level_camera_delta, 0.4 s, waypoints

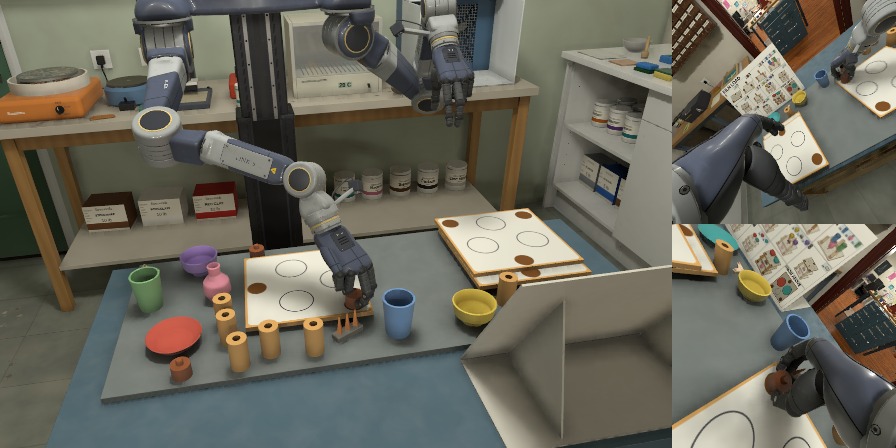R 14 596 803, 0 100 1, 64 0 -77, 27, tips 15 25 124, 24 67 125, 6 68 125, -10 43 56, -22 41 51. L 226 349 1128, 0 100 0, -18 0 98, 96, tips 15 12 123, 23 -106 124, 6 -106 125, -10 -40 66, -21 -39 60. Base. Camera 649, -2 48 88, 100 3 0

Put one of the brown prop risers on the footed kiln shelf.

R500503500500500500502t500498500i500501500m500501500r500500500l500500500 L500500500500500500500t500500500i500500500m500500500r500500500l500500501 B500500500
